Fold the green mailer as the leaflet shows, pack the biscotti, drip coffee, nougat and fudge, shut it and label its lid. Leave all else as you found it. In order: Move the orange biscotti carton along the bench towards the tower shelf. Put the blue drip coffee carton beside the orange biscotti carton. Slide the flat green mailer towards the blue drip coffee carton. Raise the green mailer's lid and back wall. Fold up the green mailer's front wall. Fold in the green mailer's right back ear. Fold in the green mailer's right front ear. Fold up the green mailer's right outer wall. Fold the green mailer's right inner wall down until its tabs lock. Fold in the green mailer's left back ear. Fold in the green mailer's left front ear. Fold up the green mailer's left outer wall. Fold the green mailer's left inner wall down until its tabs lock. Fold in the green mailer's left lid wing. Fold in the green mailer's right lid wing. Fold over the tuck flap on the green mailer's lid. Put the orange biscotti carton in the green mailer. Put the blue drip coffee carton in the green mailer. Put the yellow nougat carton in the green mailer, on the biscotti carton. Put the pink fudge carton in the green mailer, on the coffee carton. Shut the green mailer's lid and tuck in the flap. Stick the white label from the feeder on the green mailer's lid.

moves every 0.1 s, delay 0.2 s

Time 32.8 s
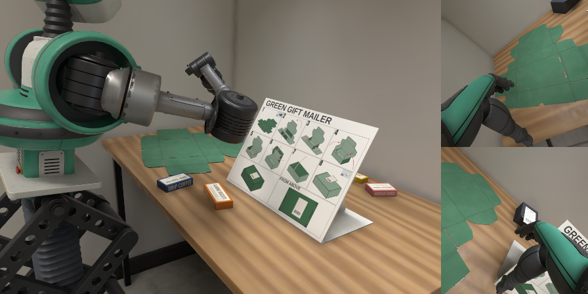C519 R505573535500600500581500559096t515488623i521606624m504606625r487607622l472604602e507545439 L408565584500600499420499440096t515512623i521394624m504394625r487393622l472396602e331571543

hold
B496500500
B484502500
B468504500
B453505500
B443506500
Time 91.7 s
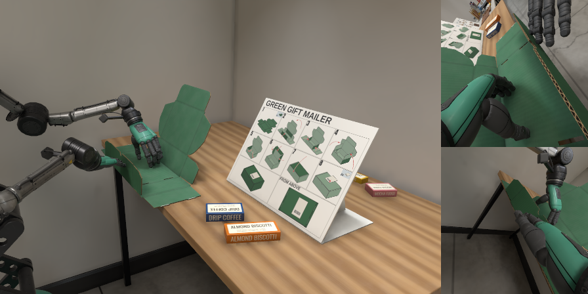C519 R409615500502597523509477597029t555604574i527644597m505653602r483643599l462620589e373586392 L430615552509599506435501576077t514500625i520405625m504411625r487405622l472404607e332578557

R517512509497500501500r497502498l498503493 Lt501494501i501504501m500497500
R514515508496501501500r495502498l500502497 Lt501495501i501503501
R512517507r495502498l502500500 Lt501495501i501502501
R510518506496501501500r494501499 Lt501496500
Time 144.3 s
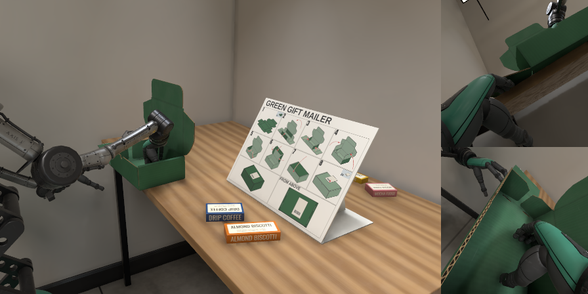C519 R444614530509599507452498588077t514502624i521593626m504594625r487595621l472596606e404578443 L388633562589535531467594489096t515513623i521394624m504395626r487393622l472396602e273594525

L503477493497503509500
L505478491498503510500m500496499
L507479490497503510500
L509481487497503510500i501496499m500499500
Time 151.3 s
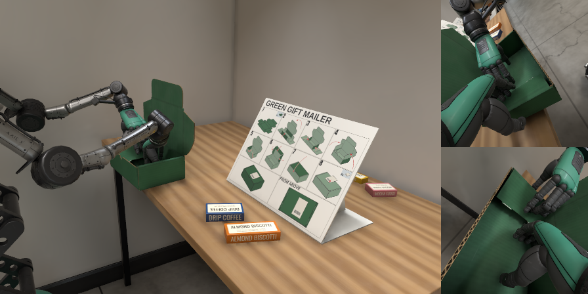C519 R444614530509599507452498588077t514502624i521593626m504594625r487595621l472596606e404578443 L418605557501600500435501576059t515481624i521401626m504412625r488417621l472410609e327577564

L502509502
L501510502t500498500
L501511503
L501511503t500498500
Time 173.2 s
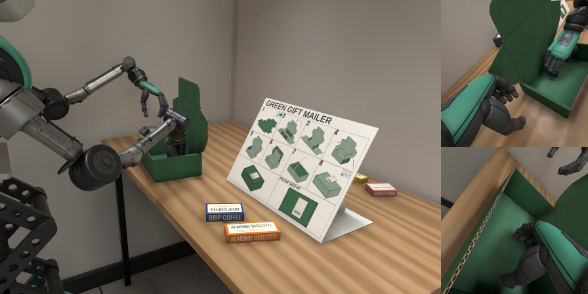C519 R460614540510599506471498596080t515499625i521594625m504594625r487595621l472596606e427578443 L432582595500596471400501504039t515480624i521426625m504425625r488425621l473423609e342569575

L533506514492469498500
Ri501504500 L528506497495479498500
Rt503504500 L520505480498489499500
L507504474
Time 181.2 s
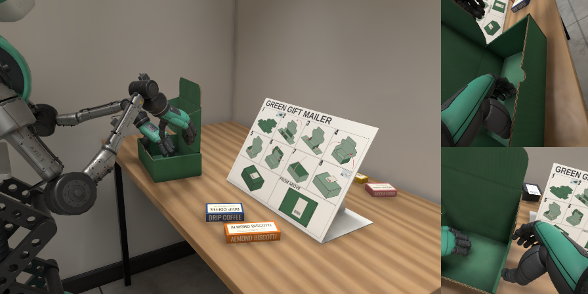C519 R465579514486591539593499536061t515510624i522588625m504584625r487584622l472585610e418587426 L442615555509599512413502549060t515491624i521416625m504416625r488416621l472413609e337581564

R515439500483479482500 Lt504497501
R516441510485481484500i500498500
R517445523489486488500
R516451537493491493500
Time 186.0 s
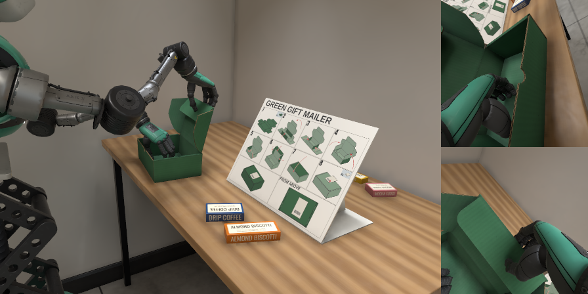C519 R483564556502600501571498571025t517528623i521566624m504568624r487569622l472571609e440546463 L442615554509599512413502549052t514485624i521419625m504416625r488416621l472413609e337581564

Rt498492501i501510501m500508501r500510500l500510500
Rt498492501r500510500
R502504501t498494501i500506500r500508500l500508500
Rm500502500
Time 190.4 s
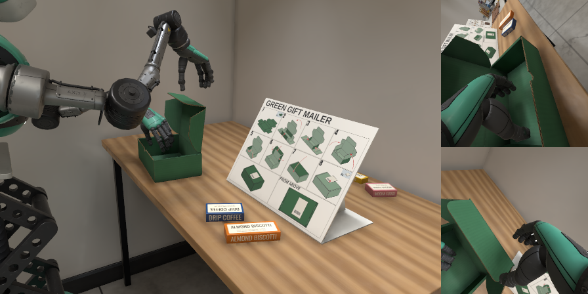C519 R478544539505600499564498577074t515502624i521591626m504592626r487592622l472593608e446542454 L442600556523596516436503576080t515501624i521406625m504406625r488405622l472405607e338576569

R521527447498487496500 L477467492503508495500
R520527447498487496500 L474462490500495497500
R520527446498487495500 L484454493497483497500
R521528446498487495500 L495448497495475497500
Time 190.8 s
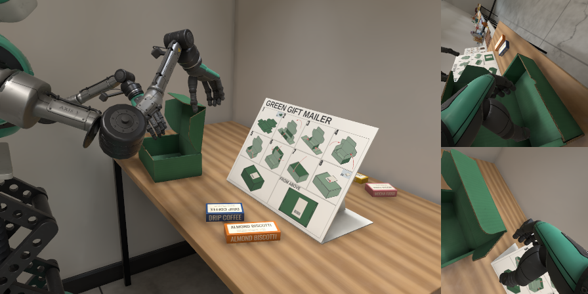C519 R488555517512599498549496587074t515502624i521591626m504592626r487592622l472593608e448552432 L436587554534593516453502588080t515501624i521406625m504406625r488405622l472405607e336572574

R522528446498487496500 L500446498494473496500
R522528447498487496500 L501445499494473496500
R521528447498487495500 L500446500495473496500e522490501
R521528446498488495500 L499449504495472496500
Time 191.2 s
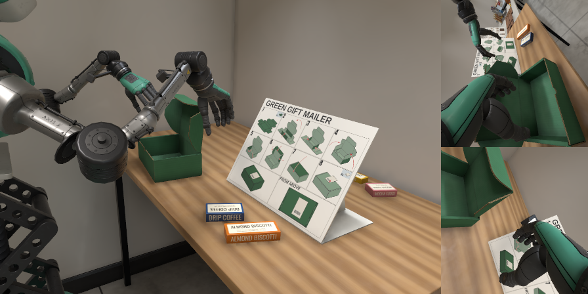C519 R497566495519598499532495595074t515502624i521591626m504592626r487592622l472593608e444556411 L434566553532592522427510568080t515501624i521406625m504406625r488405622l472405607e334570576

R521527446498488496500 L498455509495472496500
R521527446498487496500 L496466519495473495500
R521527447498487495500 L494477530495473495500
R521528447498487495500 L491487541495473496500
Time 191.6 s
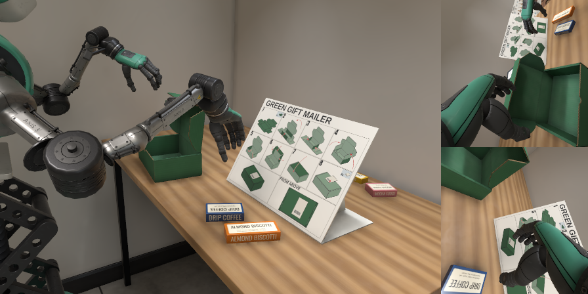C519 R507577474527596500515496599074t515502624i521591626m504592626r487592622l472593608e437556395 L433546556528592527408518534080t515501624i521406625m504406625r488405622l472405607e343565577

R521527447498487495500 L490494548495473496500
R521527447498487495500 L489499552495473496500
R521527447498487495500 L489500553495473496500
R516521458499489496500 L491500542496478497500
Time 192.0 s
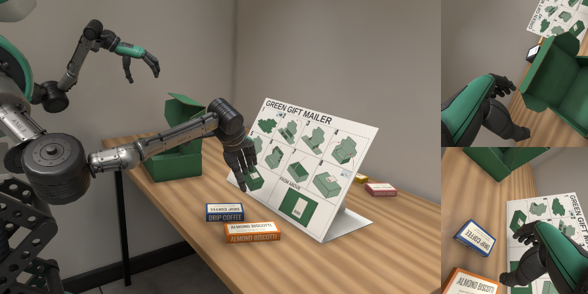C519 R516589452533594503497498600074t515502624i521591626m504592626r487592622l472593608e433555387 L429542573523593530403525496080t515501624i521406625m504406625r488405622l472405607e341563579

R508511478 L495500522
L499501506500497500500
L500500500
hold
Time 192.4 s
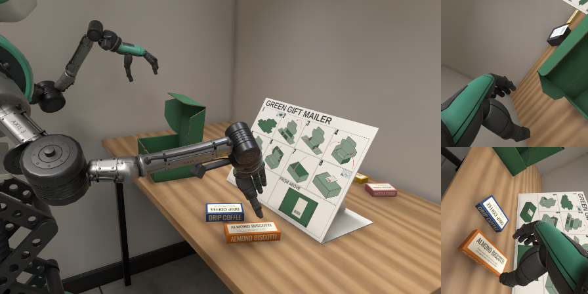C519 R522596438537593506485499599074t515502624i521591626m504592626r487592622l472593608e433556387 L426542587519593530408528472080t515501624i521406625m504406625r488405622l472405607e337563581

hold
hold
R500515500499501499500t500504500i500496500m500495500r500495500l500497501
R499530499499502499500
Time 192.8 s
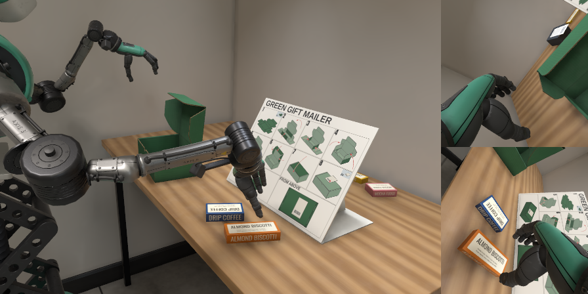C519 R522596439537593506485500599074t515502624i521591626m504592626r487592622l472593608e433555387 L426542587519593530408527472080t515501624i521406625m504406625r488405622l472405607e337562581

R498536499500502500500t500504500i500496500m500495500r500495500l500494501
R499530499500502500500t500504500i500496500m500495500r500495500l500493501e497507502
R499526500t500504500i500496500m500495500r500495500
R500523500t500504500i500496500m500495500r500495500l500495500
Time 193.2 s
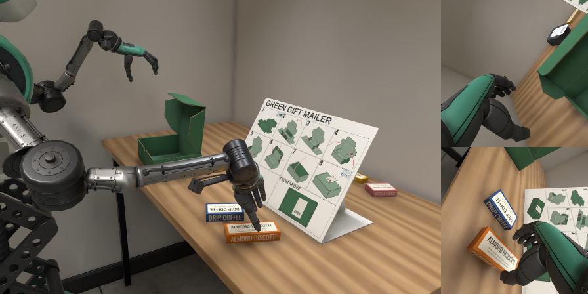C519 R522606438538593505488500599065t515506624i521587626m504586626r487587622l472588609e431559387 L426542587519593531408527472080t515501624i521406625m504406625r488405622l472405607e337562581

R500515500t500504500i500496500m500495500r500495500l500496500
R500505500t500504500i500496500m500494500r500495500l500496500
Rt500499500i500495500m500494500r500495500l500496500
Rm500494500r500495500l500496500
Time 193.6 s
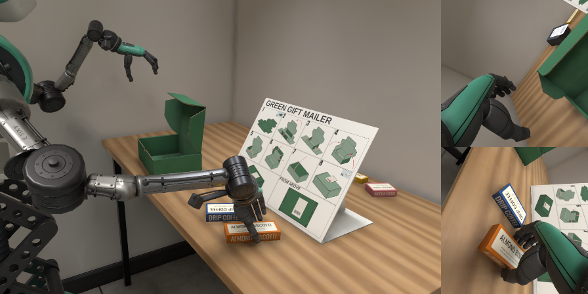C519 R522614438538592504488500599056t515511624i520583626m504580626r487580622l472581609e431561389 L426542587519593531408528472080t515501624i521406625m504406625r488405622l472405607e337562581

Rm500499500r500495500l500496500
Ri501495500r500495500l500496500
Rr500495500l501496500
Rr500500499l501495500
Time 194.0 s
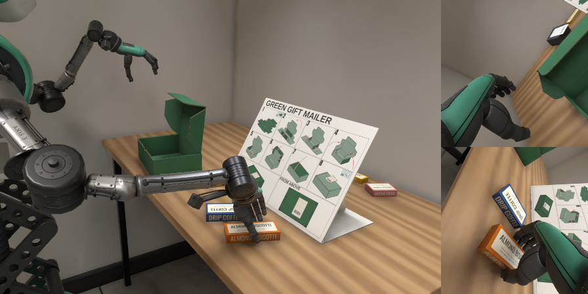C519 R522614439538592505488500599054t515509624i520582626m504575626r487574622l472576609e431561389 L426542587519593531408527472080t515501624i521406625m504406625r488405622l472405607e337562581

Ri501495500r500501500l500495500
Rl500496500
Rl500495500
Ri500495500l500495500
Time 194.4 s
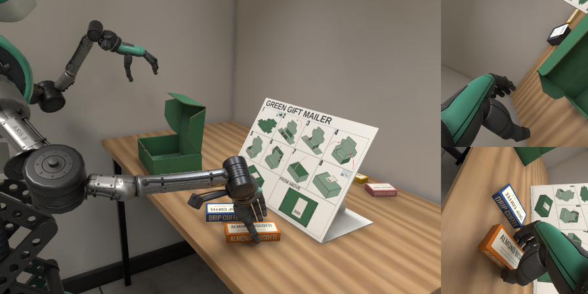C519 R522614439538592505488500599055t515509624i521580626m504576626r487574622l472570609e431561389 L426542587519593531408527472080t515501624i521406625m504406625r488405622l472405607e337562581

Ri500495500l500495500
Ri500495500l500494500
R500500498i501494500l500494500
Rl500494500
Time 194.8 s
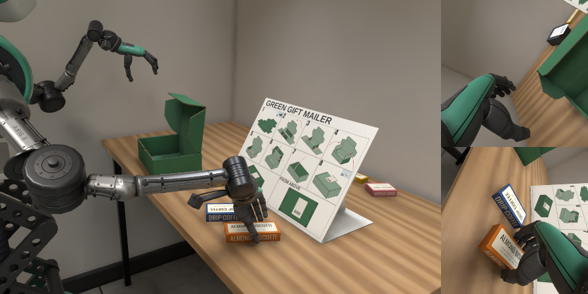C519 R522614439538592505488500599053t515509624i520578626m504576626r487574622l472564610e431561389 L426542587519593531408527472080t515501624i521406625m504406625r488405622l472405607e337562581

R500500499i500494500l500494500
Ri500493500l500494500
Rt500504500i500498499m500499499r500499500l500501500
Rt500509500i500497499m500497499l500515500
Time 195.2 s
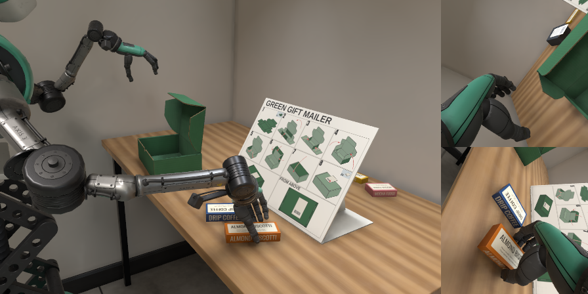C519 R522613438538593504488500599052t515509624i521575626m504576626r487574622l472557610e431561389 L426542587519593531408527472080t515501624i521406625m504406625r488405622l472405607e337562581

Rt501515499i500495499m500496499r500498499
R500499500t501516499i500492499r500497499
Rt501514498
Rt500515498i500489498m500495499l501499499
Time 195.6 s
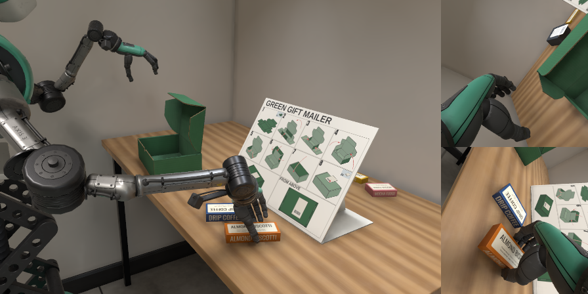C519 R522613438538593504488500599048t515511625i521574626m504574625r487573622l472569610e431561389 L426542586519593531408527472080t515501624i521406625m504406625r488405622l472405607e337562581

hold
hold
R499485500
R496471501
R485465512500498500500
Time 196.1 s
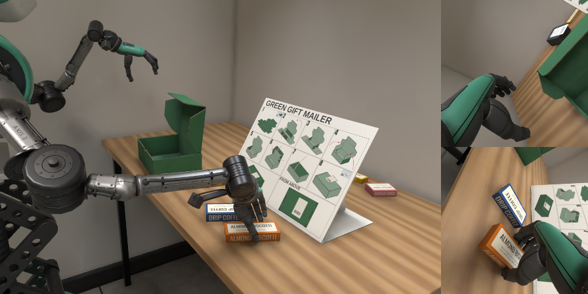C519 R522613438538593504488501599046t515512624i521573626m504573625r487573621l473569609e431561389 L426542587519593531408527472080t515501624i521406625m504406625r488405622l472405607e337562581

R471471525500497500500
R460478536500496500500
R454484542500496500500
R451487545500495501500
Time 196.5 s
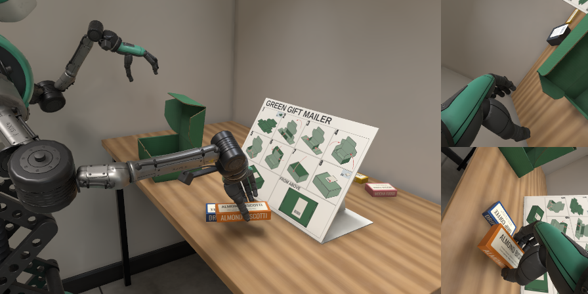C519 R514601445538592505486501599046t515512624i521573626m504573625r487573621l473569609e429557383 L426542586519593531408527472080t515501624i521406625m504406625r488405622l472405607e337562581

R451488545500495501500e496494492
R452487544500495500500
R452487545500495500500
R452486545501495500500
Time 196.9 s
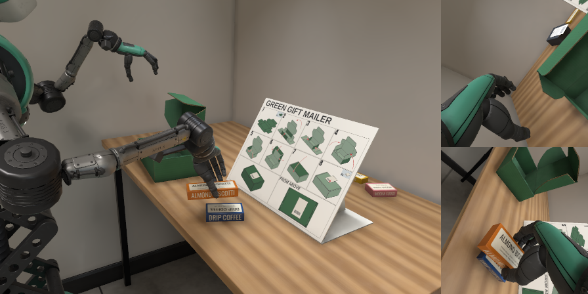C519 R496596460537593507480501598046t515512624i521573626m504573625r487573621l473569609e425554378 L426542587518593531408527472080t515501624i521406625m504406625r488405622l472405607e337562581

R452487545501495500500
R453488546501495501500
R455489548500495501500
R459492552500495500500
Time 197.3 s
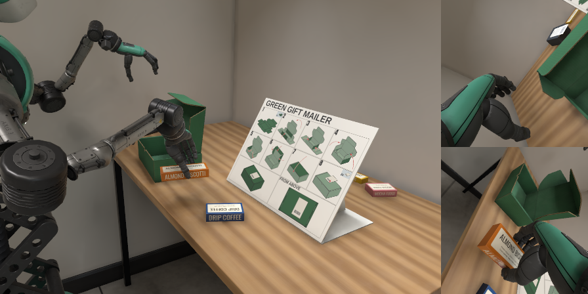C519 R474590481537592510472501596046t515512624i521573626m504573625r487573621l473569609e426556380 L426542586518593531408527472080t515501624i521406625m504406625r488405622l472405607e337563581

R464495556500494500500
R470499560500494500500
R474501562500495500500
R476503563501495500500
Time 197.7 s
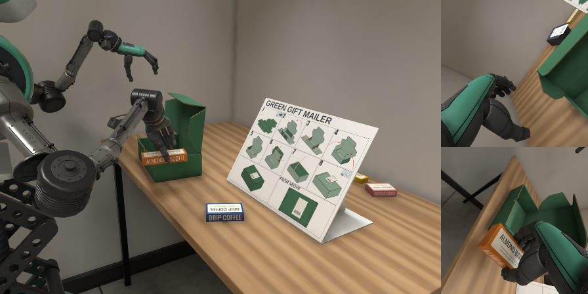C519 R457588502536593512465501594046t515512624i521573626m504573625r487573621l473569609e431565394 L426542586518593531408527472080t515501624i521406625m504406625r488405622l472405607e337563581

R480503561501495500500
R496504552501496500500
R514505541
R527511528501499500500
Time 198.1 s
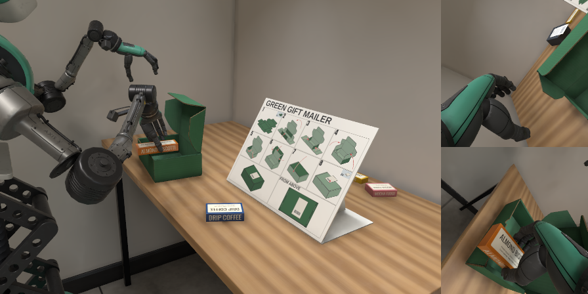C519 R448589527534593514459501591046t515512624i521573626m504573625r487573621l473569609e435572419 L426542587518593531408527472080t515501624i521406625m504406625r488405622l472405607e337563581

R530517517
R522528508
R511537502
R504541499
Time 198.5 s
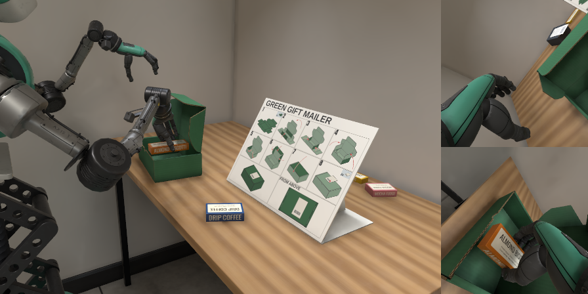C519 R457594538534593515458501591046t515512624i521573626m504573625r487573621l473569609e436571432 L426542587518593531408527472080t515501624i521406625m504406625r488405622l472405607e337563581

R503536499
R503529500
R502522500
R501512499
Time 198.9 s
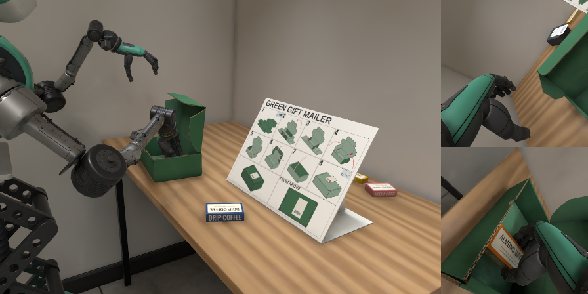C519 R459609539534593515458501591046t515512624i521573626m504573625r487573621l473569609e433575431 L426542587519593531408527472080t515501624i521406625m504406625r488405622l472405607e337563581

hold
hold
R500504499
hold
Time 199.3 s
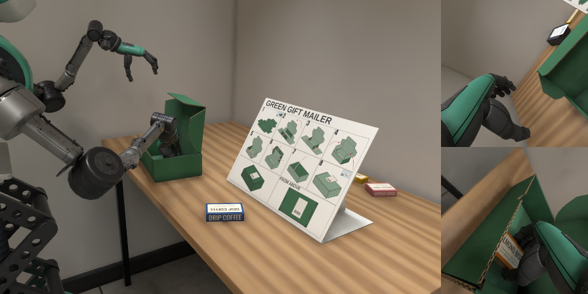C519 R460612539534592516458500591046t515511624i521572625m504573625r487572621l473569609e432576431 L426542586519593531408528472080t515501624i521406625m504406625r488405622l472405607e337563581

R500500500500500500500
Rt499516498i500492498r501499500
hold
hold
R500499500500500500500
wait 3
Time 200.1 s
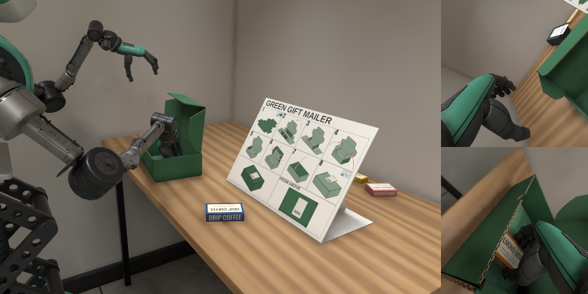C519 R460612539534592517458499591046t514511624i521573625m504573625r488573622l473569609e432576431 L426542587519593531408527472080t515501624i521406625m504406625r488405622l472405607e337563581

Rt500511499i500494499m500497499r500499500
Rt500503500i500498500m500499500
Rt500499500i500501500m500501500r500501500l500501500
Rt500499500i500501500m500502500r500502500l500502500
Rt500499500i500502500m500502500r500503500l500503500
Rt500498500i500502500m500503500r500503500l500503500
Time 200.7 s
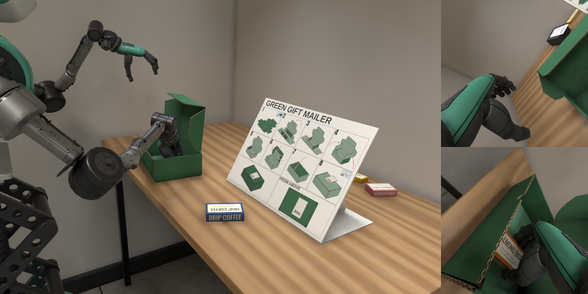C519 R460612539534592517458499591050t515509624i521574625m504574625r488573622l473569609e432576431 L426542587519593531408527472080t515501624i521406625m504406625r488405622l472405607e337563581

Rt500495500i500509500m500508500r500508500l500508500
Rt500491500i500514500m500514500r500515500l500518500
Rt500489500i500516500m500516500r500517500l500520499
Rt500494500i500511500
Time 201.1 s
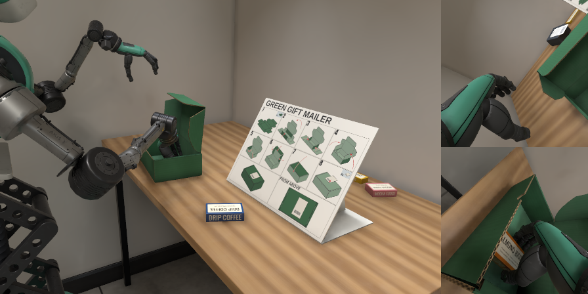C519 R460612539534592517458499591059t515506624i521580625m504580625r488580622l473576609e432576431 L426542587519593531408527472080t515501624i521406625m504406625r488405622l472405607e337563581

Rt500499500
Rl500503499
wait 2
R500499500
R500492499499500500500
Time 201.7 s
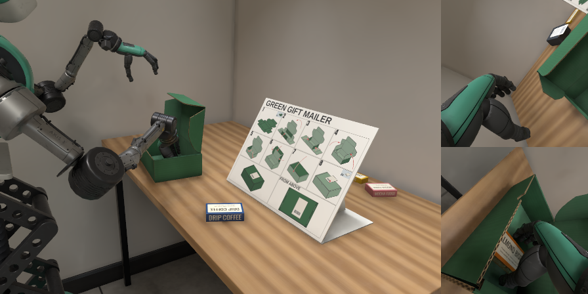C519 R460612539534592517458499591080t514499624i521594625m504594625r488594622l472595607e432576431 L426542587519593531408527472080t515501624i521406625m504406625r488405622l472405607e337563581

R499482499
R497467498499500500500
R493457497
R483455492
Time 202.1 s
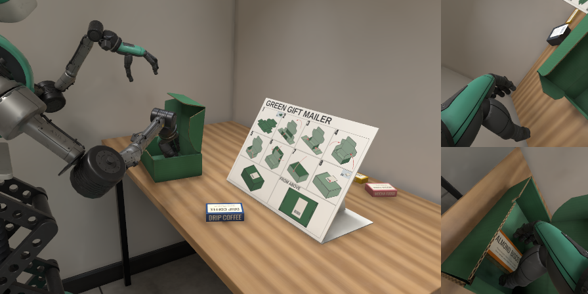C519 R460608539534593516458500591080t514499624i521594625m504594625r488594622l472595607e433575431 L426542587519593531408527472080t515501624i521406625m504406625r488405622l472405607e337563581

R474462485
R473474471500502500500
R481485457500504500500
R498493446499506500500
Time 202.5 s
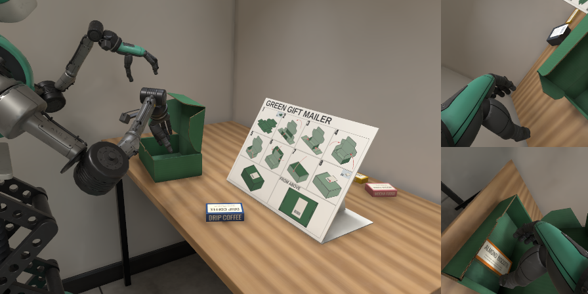C519 R452591534534593516458500591080t514499624i521594625m504594625r488594622l472595607e435572429 L426542587519593530408527472080t515501624i521406625m504406625r488405622l472405607e337563581

R513496442499506501500
R522497441499507501500
R524498442500507500500
R528500444500507500500
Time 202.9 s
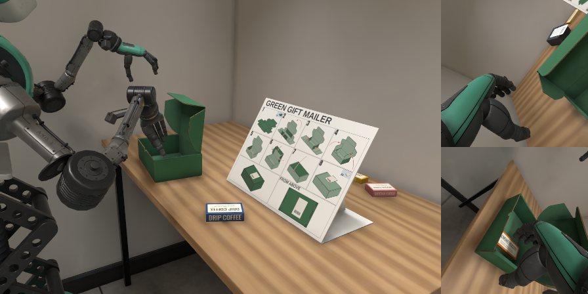C519 R453588513536593513465500594080t514499624i521594625m504594625r488594622l472595607e434571410 L426542586519593530408527472080t515501624i521406625m504406625r488405622l472405607e337563581

R532502447499507501500
R539506453499507501500
R545509459499507500500
R549511463500507500500
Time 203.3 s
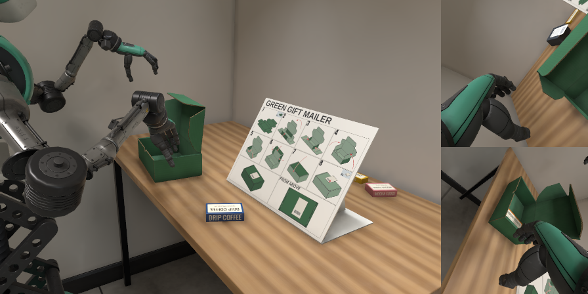C519 R465588491536593510474500597080t514499624i521594625m504594625r488594622l472595607e430562389 L426542586519593530408528472080t515501624i521406625m504406625r488405622l472405607e337563581

R550511464500507500500
R550512465500507500500
R549512465499507499500
R549512465500507499500
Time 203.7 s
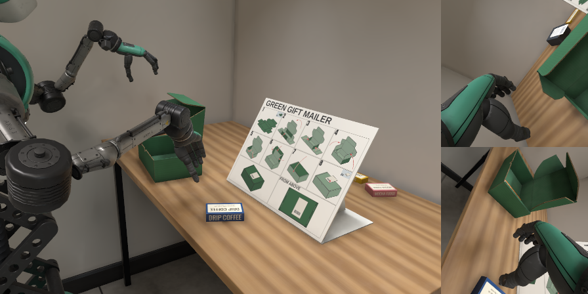C519 R485592476537593506484500599080t514499624i521594625m504594625r488594622l472595607e428556381 L426542587519593530408527472080t515501624i521406625m504406625r488405622l472405607e337563581

R545510469500506499500
R528506481500504500500
R510502493
hold
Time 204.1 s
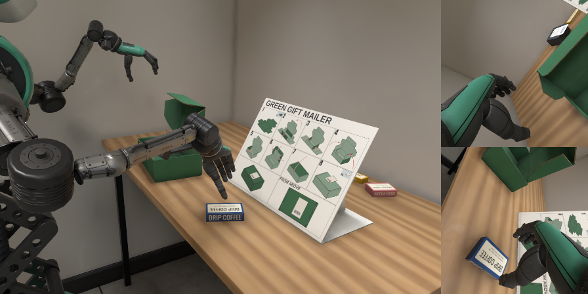C519 R505597463538593503493500600080t514499624i521594625m504594625r488594622l472595607e429556382 L426542586519593531408527472080t515501624i521406625m504406625r488405622l472405607e337563581

hold
R499502501m500499500
R499514501t501505500i500495500m500495500r500496500l500496502
R497526501
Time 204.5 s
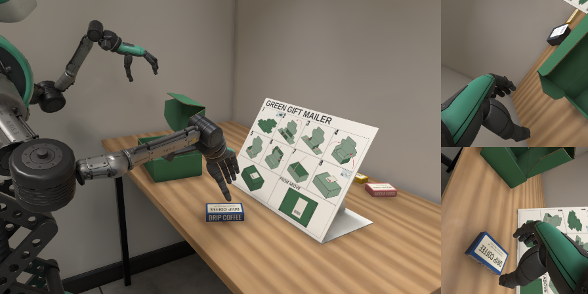C519 R505597462538593502493500600080t514499624i521594625m504594625r488594622l472595607e429556383 L426542587519593531408527472080t515501624i521406625m504406625r488405622l472405607e337563581

R497530501t500505500i500495500m500495500r500496500
R498526501t500505500i500495500m500495500r500495500l500495501
R499523500t500505500i500495500m500495500l500493501
R500521500t500505500i500495500m500495500r500495500
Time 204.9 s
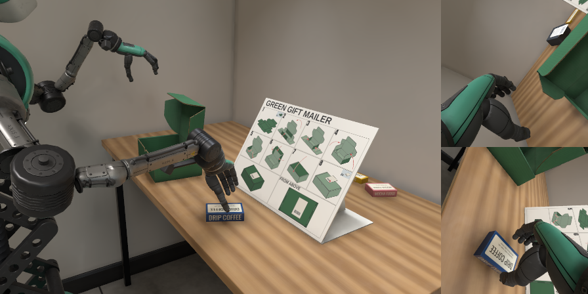C519 R505606462538593502493500600070t515504624i521589625m504589625r488591622l472592608e428559383 L426542587519593531408527472080t515501624i521406625m504406625r488405622l472405607e337563581

R500513501t500505500i500495500m500495500r500495500l500495500
R500505500t500505500i500495500m500495500r500495500l500496500
Rt500499500i500495500m500495500r500495500l500496500
Rm501500500r500495500l500496500
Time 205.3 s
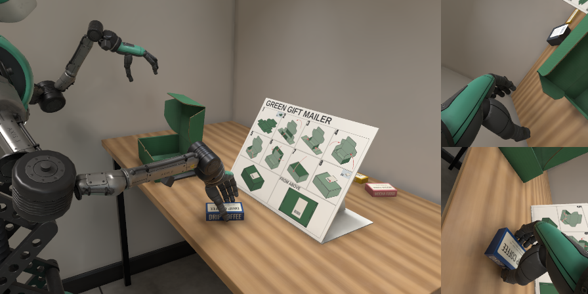C519 R505613463538593503493500600057t515510624i521583625m504582625r488584622l473583609e427562385 L426542586519593531408527472080t515501624i521406625m504406625r488405622l472405607e337563581

Ri501495500r500495500l500496500
Rm500501500r500495500l500496500
Rr499500500l500496500
Ri500495500r500501500l500496500
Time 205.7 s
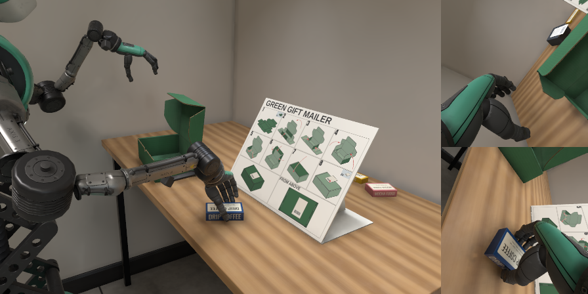C519 R505613463538592503493499600058t515508624i520582625m504581625r488579622l472578609e427562385 L426542587519593531408527472080t515501624i521406625m504406625r488405622l472405607e337563581

Rl500495500
Rt500506500i500498500m500499500r500499500l500503500
Rt500511500i500496500m500497500
Rt501515499i500493499m500496499r500498499
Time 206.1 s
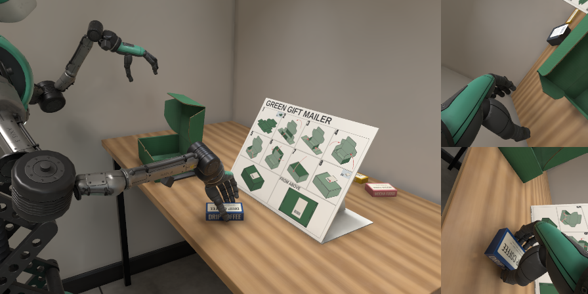C519 R505613463538592503493499600058t515508624i520581625m504581625r488579622l472573609e427562385 L426542587519593531408527472080t515501624i521406625m504406625r488405622l472405607e337563581

Rr500497499
R500494499t500513499i501490499m500495499l500498500
R501480499m500494500
R494468505499499500500
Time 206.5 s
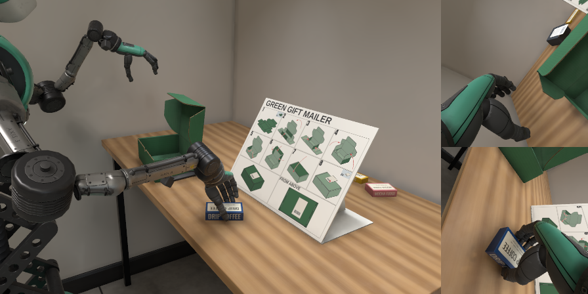C519 R505613463538592503493500600053t516512624i520581625m504580625r487579621l472577609e427562385 L426542587519593531408527472080t515501624i521406625m504406625r488405622l472405607e337563581

R481464514499498500500i500492499m500496499
R466468525500496500500
R456474532500495500500
R450478536500495500500
